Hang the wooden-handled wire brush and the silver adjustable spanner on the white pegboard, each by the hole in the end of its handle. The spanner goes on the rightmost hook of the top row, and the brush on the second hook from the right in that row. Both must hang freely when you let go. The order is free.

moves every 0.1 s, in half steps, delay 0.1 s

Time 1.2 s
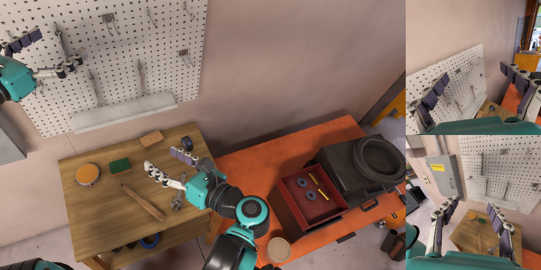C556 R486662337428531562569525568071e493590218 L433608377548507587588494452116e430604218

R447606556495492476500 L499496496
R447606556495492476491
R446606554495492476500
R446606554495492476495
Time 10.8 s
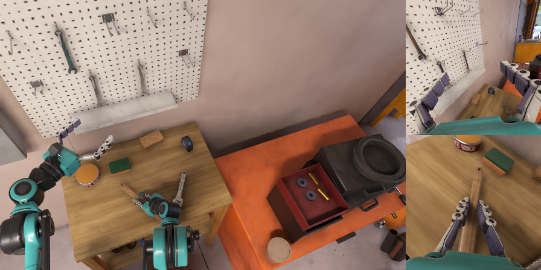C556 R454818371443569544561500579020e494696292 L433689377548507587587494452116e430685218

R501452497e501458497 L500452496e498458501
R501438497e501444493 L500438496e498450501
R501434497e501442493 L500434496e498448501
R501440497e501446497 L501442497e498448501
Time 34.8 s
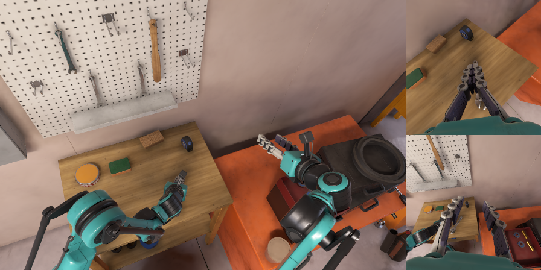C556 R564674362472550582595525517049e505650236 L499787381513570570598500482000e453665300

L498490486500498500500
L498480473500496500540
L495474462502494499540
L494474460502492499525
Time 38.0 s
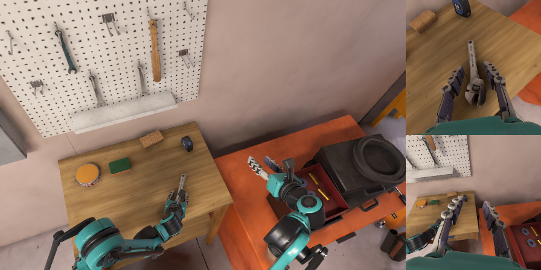C556 R564706362472550582595525517049e505682236 L499815374510570571599500487048e450694293

L496510507500504500500
L496520516498506501500
L497528518
L498526513
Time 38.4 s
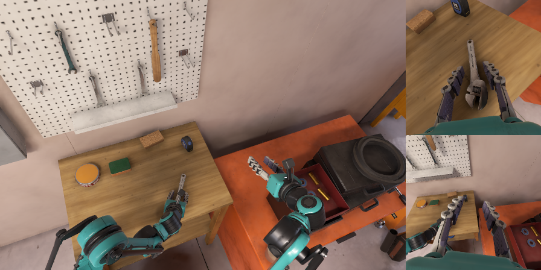C556 R564706362472550582595525517049e505682236 L498818377511570570599500484049e452696296

L498522507
L499518502
L498512501
hold
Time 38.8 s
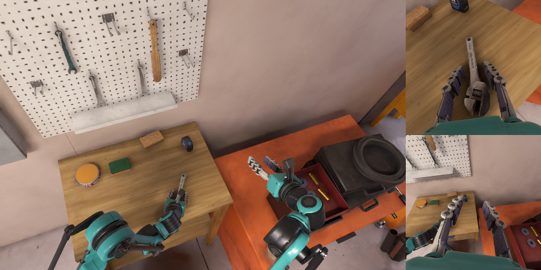C556 R564706362472550582595525517049e505682236 L498822378511570570599500484049e455698300

hold
hold
L498496501500500500460
L498496501500500500460
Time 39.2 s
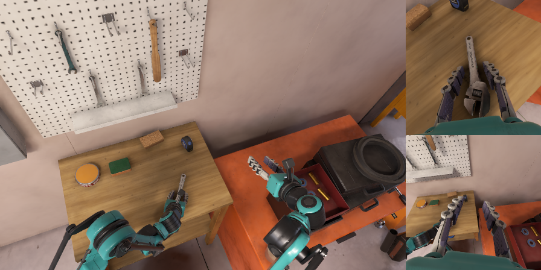C556 R564706362472550582595525517049e505682236 L498822378511570570599500484047e455699300

L498498501499500498460
L499498498499500498469
L499498498
hold
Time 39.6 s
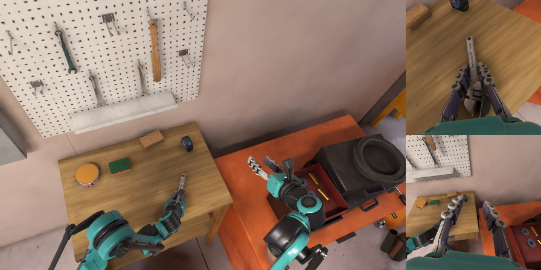C556 R563706362472550582595525517049e505682236 L498822378512570570599500484021e455699300

hold
hold
R498494499 L499494498
R498486499e503488503 L499486498e504492505
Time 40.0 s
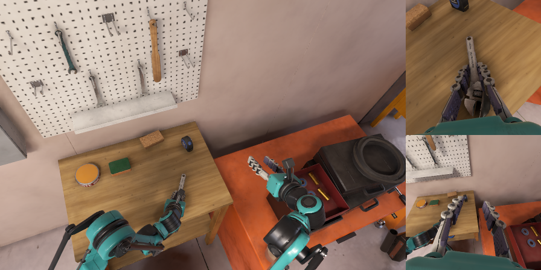C556 R564706362472550582595525517049e505682236 L498822378512570570599500484021e455698300

R498474499e503474503 L498474499e506478505
R497458497e502458501 L498458499e506464505
R495446497e503452503 L498446499e501452502
R495434497e503450503 L498432499e494444494
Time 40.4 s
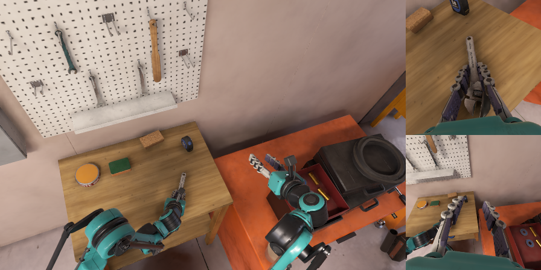C556 R564700362472550582595525517049e505677236 L499816378512570570599500484021e455693300

R498438499e504452505 L498436499e494446494
R498446499e503452503 L498444499502500499500e500452500
R498450499e503450503 L498450499e506454505
R498446499e503448503 L498444499e503450503
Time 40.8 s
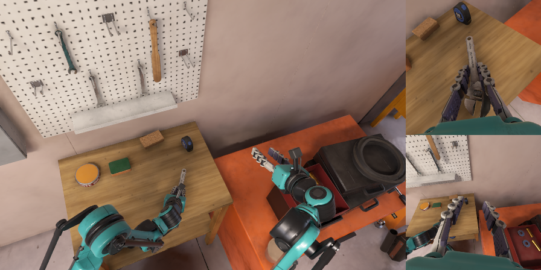C556 R564691362472550582595525517049e505668236 L499806378512570570599500484021e454683299

R497442497e503448503 L497442497e499448498
R495446497e503450503 L497444497e500450500
R495448497e503450503 L498446499e502452501
R498448499e503450503 L498448499e503452503
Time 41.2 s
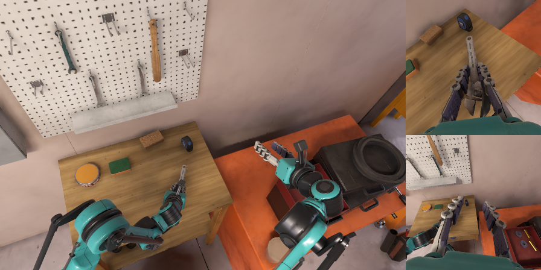C556 R563681362472550582595525517049e505659236 L498797378512570570599500484021e454674299

R498446499e503450503 L498446499e503452503
R498448499e503450503 L498448499e502452501
R497446497e503450503 L498444499e501450502
R497444497e503450503 L498444499e501450502
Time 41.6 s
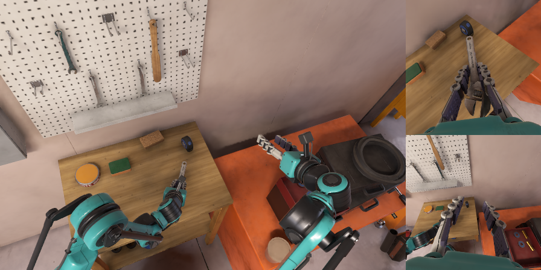C556 R564672362472550582595525517049e505650236 L498788378512570570599500484021e454665299

R497446497e503450503 L498446499e501452502
R496450499e503450503 L498450499e506454505
R496458499e503450503 L499458498e511460509
R496470499e503462503 L499468498e509470510
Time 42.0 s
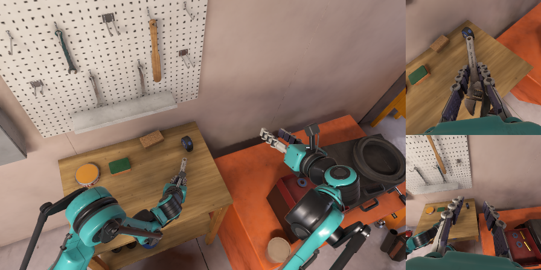C556 R564664362472550582595525517049e505641236 L498780378512570570599500484021e455656300

hold
hold
hold
L498468499
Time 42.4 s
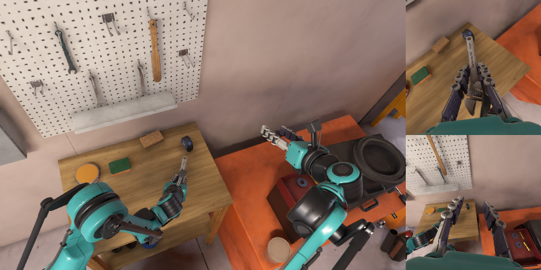C556 R564663362472550582595525517049e504638236 L499778378512570570599500484021e455655300

L501440502
R497494497 L504406507507496502500
L508386512513492502500
L512372517516492504500
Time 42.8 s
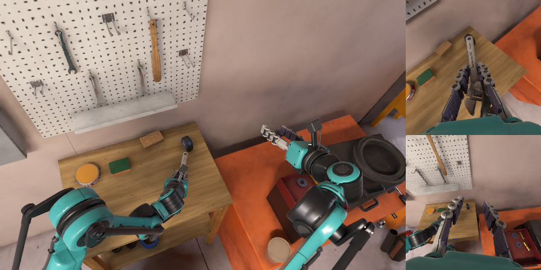C556 R563662362472550582595525517049e504638236 L500765379509569572599501486021e447648292

L513368521515492502500
L511366524515492502500
L512366526515492502500
L512368526515492502500
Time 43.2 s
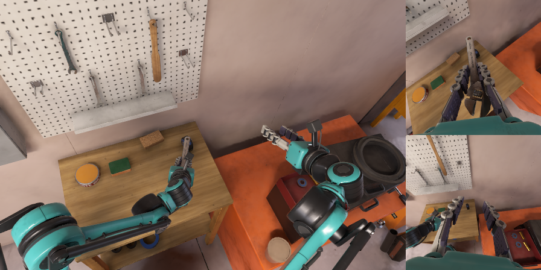C556 R564662362472550582595525517049e505638236 L502742383504563577600504492021e437642282

L514368527515494502500
L515368529513494502500
L514368531513494502500
L512368532513494502500
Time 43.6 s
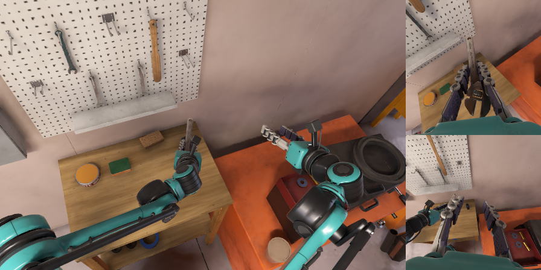C556 R564662362472550582595525517049e505638236 L505719388500558582600505496021e431640276

L512370532513494502500
L512370532513494502500
L512370534513492502500
L512370538513492502500
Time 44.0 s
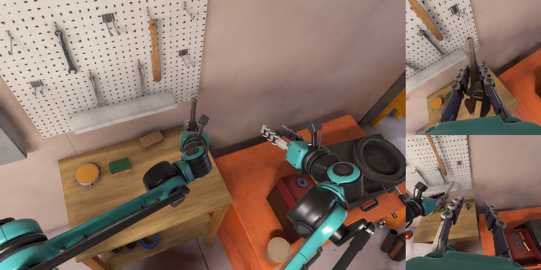C556 R564662362472550582595525517049e505638236 L508697394496552585600507500021e429639275

L510372541513492502500
L508372541513494502500
L507372544513494502500
L506374546515494502500
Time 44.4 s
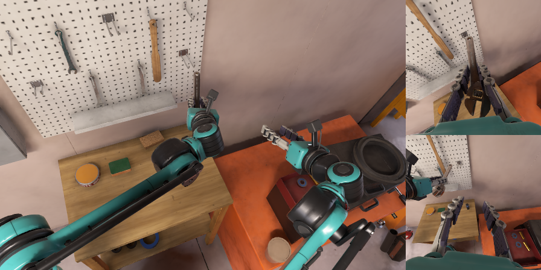C556 R564662362472550582595525517049e504638236 L511674402491547588600508506021e433640278

L503376551515492502500
L501380558518492503500
L497386566518490503500
L491402574518490503500
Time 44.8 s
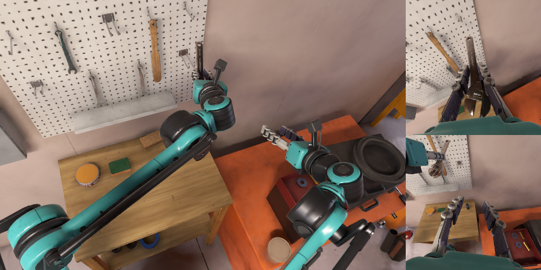C556 R564662362472550582595525517049e504638236 L512653413486539591599509512021e440643285

L484420578516492504500
L480448571511494503500
L479474554
L484490530504500501500
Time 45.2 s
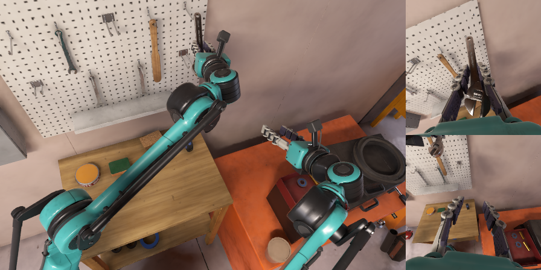C556 R564663363472550582595525517049e504638235 L509643426481533592598510517021e447649295

hold
hold
hold
hold
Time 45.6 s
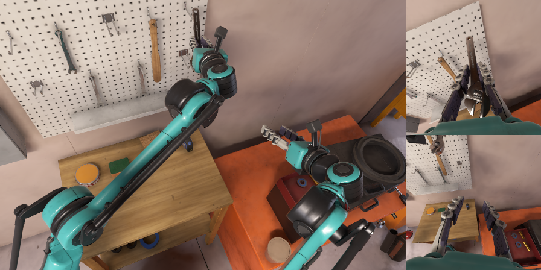C556 R564662362472550582595525517049e504638235 L509643427482532593598510516021e447649295

hold
L496496499
hold
L493494496
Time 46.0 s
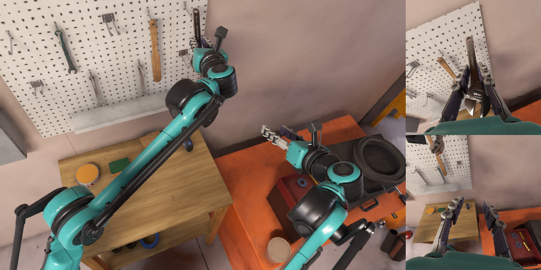C556 R564662362472550582595525517049e504638236 L509643427482532593598510516021e447649295

hold
L495496497
hold
hold
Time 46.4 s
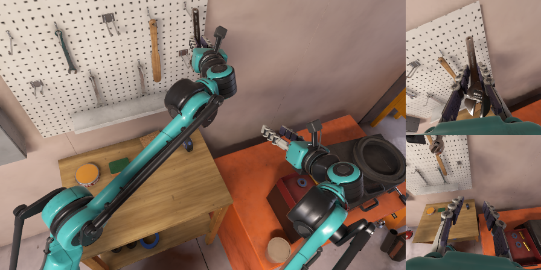C556 R564662362472550582595525517049e504638235 L508643427482532593598510516021e447649295

L497504503
L496512507498500499500
L495518510
L494518508
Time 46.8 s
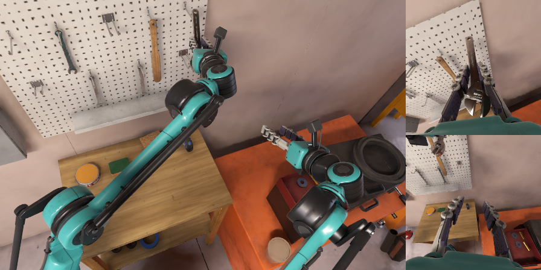C556 R564662362472550582595525517049e504638235 L508646429482533593598509516021e447649296

L494518506
L493516504
L493514504
L494514506
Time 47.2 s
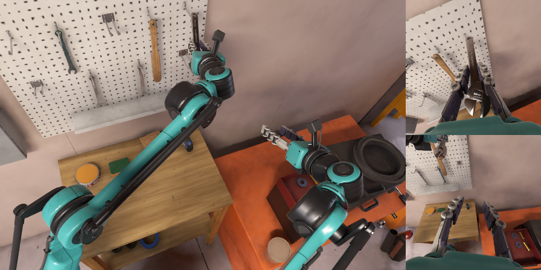C556 R564662362472550582595525517049e504638235 L508649430482533593598509516021e447649296

L494514506505500503500
L495514504510500505500
L494516502517500507500
L493518504521500508500
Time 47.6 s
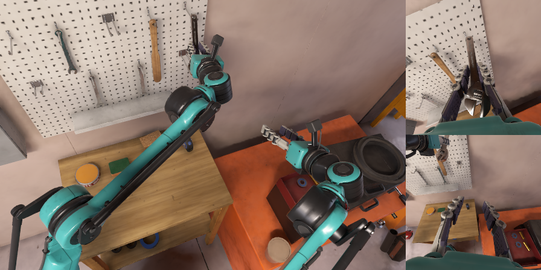C556 R564662362472550582595525517049e504638235 L507653432481528594598511517021e446648295

L492524509526500511500
L491528511529500512500
L490530514531500513500
L490528516533500513500
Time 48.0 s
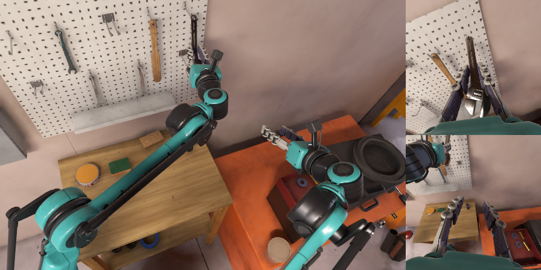C556 R564662362472550582595525517049e504638236 L507658434480509597597515519021e445647294

L489526518533500513500
L487526519533500513500
L486524521533498513500
L486522521533498513500
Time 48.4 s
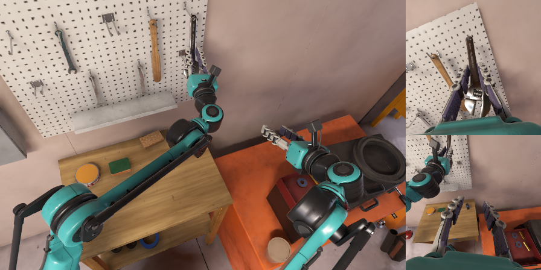C556 R564662362472550582595525517049e504638235 L505663437480487597596518522021e447650298

L486520523533500513500
L485520526534500515500
L483518528534500515500
L483516528534500515500
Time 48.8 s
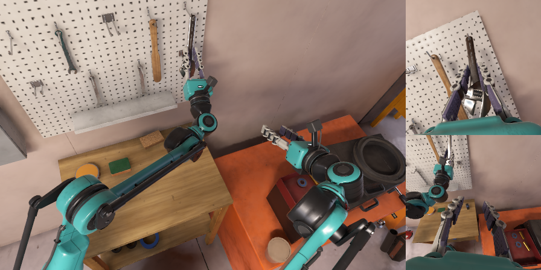C556 R564662362472550582595525517049e504638235 L503668442481465592594521527021e451655306

L484514530533500513500
L483512532531500513500
L481508535529500512500
L480506537526500511500
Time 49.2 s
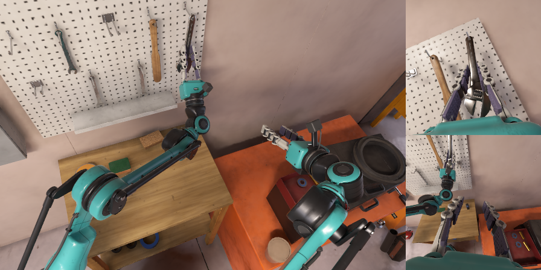C556 R564662362472550582595525517049e504638235 L501670448485447583592523531021e454664316

L477502541519500509500
L477500541512500507500
L488500535513500496500
L504504528519498486500
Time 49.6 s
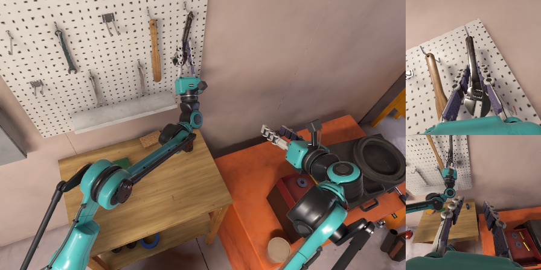C556 R563662362472550582595525517049e504638235 L498672456487438577591523534021e454671324

L517504522522498477500
L525504520519498473500
L521500513514498477500
L512498507509498483500
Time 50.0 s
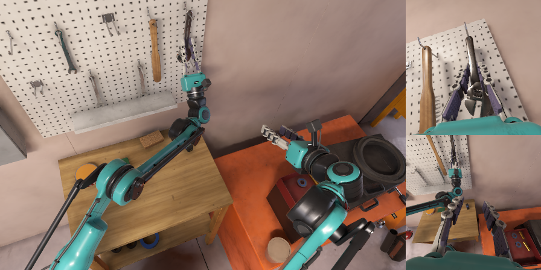C556 R564663363472550582595525517049e504638235 L502673460476432570593505537021e460685330

L504496499505500490500
hold
hold
hold
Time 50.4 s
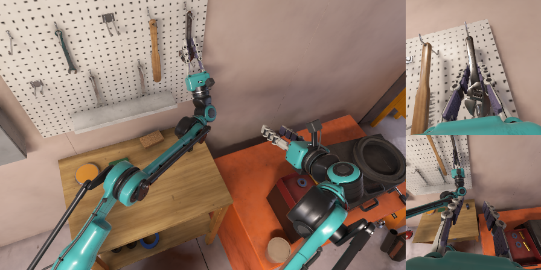C556 R564662362472550582595525517049e504638235 L503673460473432568593500537021e462688331

hold
hold
hold
L497494497
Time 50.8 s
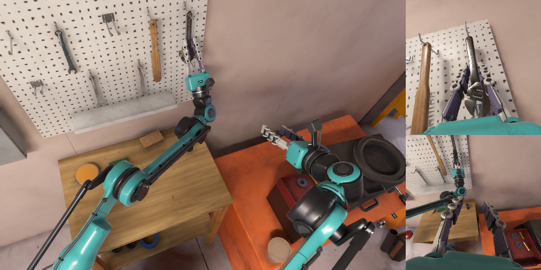C556 R564662362472550582595525517049e504638235 L503673460473432568593500537021e462688331

L499494496
hold
hold
hold
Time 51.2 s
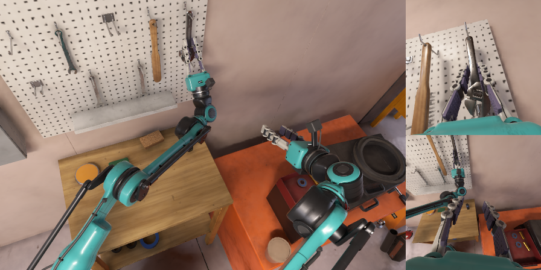C556 R564662362472550582595525517049e504638235 L503673460473432568593500537021e462688331

L495496497502500499528
hold
hold
L498496499
